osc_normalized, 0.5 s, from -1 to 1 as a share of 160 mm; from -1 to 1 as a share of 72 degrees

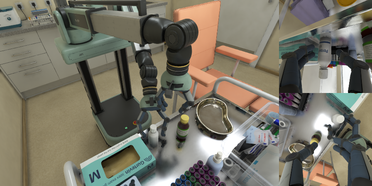R 738 -64 949, 0 0 -100, -83 -56 0, 40, tips 0 -29 145, 12 29 146, -12 28 147. L 717 -132 836, 66 -40 -63, 51 86 -2, 56, tips 0 37 145, 12 -36 146, -12 -36 146. Camera 988 -336 1312, -67 39 -63, 54 84 -6

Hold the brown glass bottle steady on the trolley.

[0.006, 0.003, 0.000, 0.000, 0.000, 0.000, 0.36, 0.000, 0.000, 0.000, 0.000, 0.000, 0.000, 0.000, 0.000, 0.000, -0.296, 0.652, 0.248, -0.017, -0.049, -0.084, 0.09, 0.000, 0.000, 0.000, 0.000, 0.000, 0.000, 0.000, 0.000, 0.000]
